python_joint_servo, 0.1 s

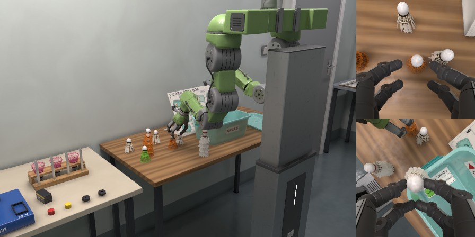R joints 3 -26 79 64 65 -136 90, 493 -160 248, 16 22 -96, 80 -60 0, 19, tips 18 -18 146, 18 18 146, -18 5 142, -18 -7 142. L joints -23 -4 37 65 143 87 -91, 586 37 111, 47 1 -88, 1 -100 0, 42, tips 18 29 147, 18 -29 147, -18 -28 146, -18 28 146. Torso joints 825. Base. Camera -798 1124 791, 74 -59 -32, -63 -78 -1
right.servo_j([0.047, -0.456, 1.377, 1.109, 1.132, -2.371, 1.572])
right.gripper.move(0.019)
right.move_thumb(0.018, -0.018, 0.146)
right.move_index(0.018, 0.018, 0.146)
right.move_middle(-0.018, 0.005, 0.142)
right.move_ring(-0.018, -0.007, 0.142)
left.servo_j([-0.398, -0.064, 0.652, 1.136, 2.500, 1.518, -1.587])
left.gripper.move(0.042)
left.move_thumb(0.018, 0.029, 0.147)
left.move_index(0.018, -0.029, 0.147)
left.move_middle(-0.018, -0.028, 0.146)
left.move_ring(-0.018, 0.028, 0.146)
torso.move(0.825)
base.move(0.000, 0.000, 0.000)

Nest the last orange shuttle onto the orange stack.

right.gripper.move(0.005)
right.move_thumb(0.018, -0.005, 0.141)
right.move_index(0.018, 0.003, 0.141)
right.move_middle(-0.018, 0.001, 0.140)
right.move_ring(-0.018, -0.002, 0.140)
left.servo_j([-0.391, -0.007, 0.568, 1.069, 2.542, 1.396, -1.528])
left.move_middle(-0.018, -0.029, 0.146)
